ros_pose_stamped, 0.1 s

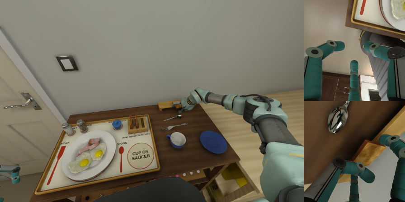R 660 -404 46, 50 3 -87, 87 5 50, 82, tips 0 27 101, 52 30 147, -52 30 147. L 337 412 188, 1 0 -100, 61 -79 0, 44, tips 0 30 147, 26 -15 147, -26 -15 147. Base. Head -15 40. Camera 108 -22 651, 74 -20 -65, -27 -96 0
right_pose: {position: {x: 0.6603, y: -0.4038, z: 0.0460}, orientation: {x: 0.663, y: 0.703, z: 0.188, w: 0.177}}
right_gripper: {position: 0.0818}
right_thumb: {thumb_x: 0.0000, thumb_y: 0.0270, thumb_z: 0.1011}
right_index: {index_x: 0.0518, index_y: 0.0297, index_z: 0.1466}
right_middle: {middle_x: -0.0521, middle_y: 0.0296, middle_z: 0.1467}
left_pose: {position: {x: 0.3375, y: 0.4121, z: 0.1884}, orientation: {x: -0.947, y: -0.322, z: -0.003, w: 0.000}}
left_gripper: {position: 0.0438}
left_thumb: {thumb_x: 0.0000, thumb_y: 0.0298, thumb_z: 0.1466}
left_index: {index_x: 0.0257, index_y: -0.0149, index_z: 0.1465}
left_middle: {middle_x: -0.0260, middle_y: -0.0153, middle_z: 0.1467}
base: {forward: 0.0000, left: 0.0000, turn_left: 0.000}
head: {pan: -0.270, tilt: 0.698}

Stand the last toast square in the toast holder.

right_pose: {position: {x: 0.6652, y: -0.4043, z: 0.0382}, orientation: {x: 0.663, y: 0.703, z: 0.188, w: 0.178}}
right_gripper: {position: 0.0821}
right_thumb: {thumb_x: 0.0000, thumb_y: 0.0271, thumb_z: 0.1001}
right_index: {index_x: 0.0515, index_y: 0.0294, index_z: 0.1471}
right_middle: {middle_x: -0.0528, middle_y: 0.0298, middle_z: 0.1471}
left_pose: {position: {x: 0.3373, y: 0.4119, z: 0.1885}, orientation: {x: -0.947, y: -0.322, z: -0.003, w: 0.000}}
left_thumb: {thumb_x: 0.0000, thumb_y: 0.0294, thumb_z: 0.1463}
left_index: {index_x: 0.0255, index_y: -0.0152, index_z: 0.1466}
left_middle: {middle_x: -0.0263, middle_y: -0.0154, middle_z: 0.1468}
base: {forward: 0.0000, left: 0.0001, turn_left: 0.000}
head: {pan: -0.270, tilt: 0.696}
